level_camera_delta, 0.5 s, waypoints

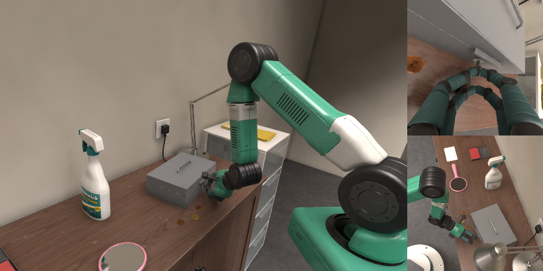R 88 501 790, -26 68 69, 13 -68 72, 0, tips 21 -3 145, 18 12 148, -18 5 145, -18 -4 145. Camera 534, 4 34 94, 99 -10 0

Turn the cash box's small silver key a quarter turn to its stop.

R500498500507497497500t496520488i503459471m500467477r500533477
